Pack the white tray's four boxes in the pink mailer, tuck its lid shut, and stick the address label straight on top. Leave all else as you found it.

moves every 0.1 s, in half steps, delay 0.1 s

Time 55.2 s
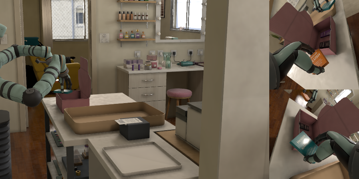C511 R404601763500600500525500597049t514506605i518568605m504568605e379592680 L374600839500600500412500548051t512495604i517432605m504431605e293558892

R513510587502446500500
R513510587501446498500
R511512580501450498500e509502607
R507532562501462498500
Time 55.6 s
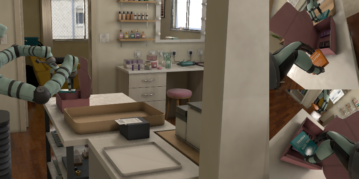C511 R407604782499600500487500599049t513506604i518568605m504568605e384593702 L374600839500600500412500548051t512495604i517432605m504431605e293558892

R504552542501474498500
R502568518501486498500
R500578502
R499568496
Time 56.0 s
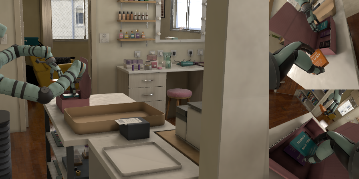C511 R409615792499600500465499594049t513506604i518568605m504568605e383598715 L374600840500600500412500548051t512495604i517432605m504431605e292558892

R497552497
R498536499
R498522499
hold
